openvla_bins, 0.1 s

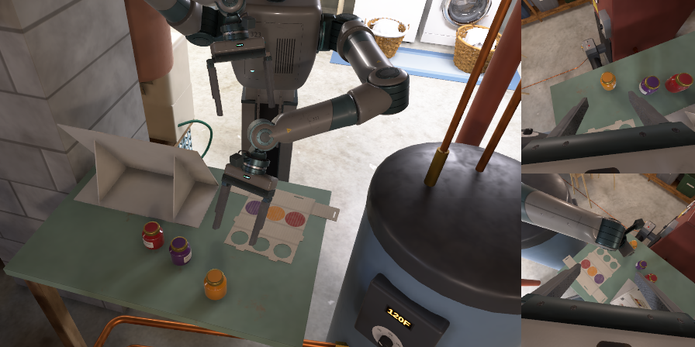R -38 -171 1056, 13 96 23, -94 19 -27, 128. L -66 149 1043, -28 94 20, -88 -33 34, 96. Base. Camera 951, 3 -75 -67

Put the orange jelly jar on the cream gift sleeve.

128 128 128 128 128 128 255 123 137 127 128 127 127 190 128 128 128
